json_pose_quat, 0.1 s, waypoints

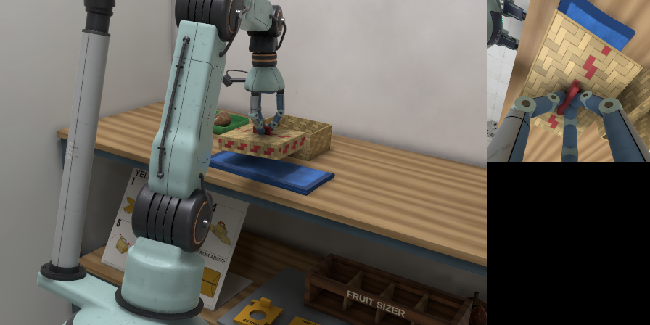R 402 80 101, -3 -8 -100, 100 -2 -3, 3, tips 0 -13 146, 7 5 144, -4 5 145. Base. Camera -813 -689 536, 78 53 -34, 57 -82 4
{"arm": {"position": [0.402, 0.080, 0.101], "rotation": [0.018, 0.713, 0.700, -0.041], "gripper": 0.003, "thumb": [0.000, -0.013, 0.146], "index": [0.007, 0.005, 0.144], "middle": [-0.004, 0.005, 0.145]}, "base": [0.000, 0.000, 0.000]}

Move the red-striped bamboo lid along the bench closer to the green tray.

{"arm": {"position": [0.402, 0.134, 0.091], "rotation": [0.003, 0.708, 0.707, 0.000], "gripper": 0.000, "thumb": [0.000, 0.002, 0.138], "index": [-0.005, -0.003, 0.135], "middle": [0.008, -0.009, 0.135]}}
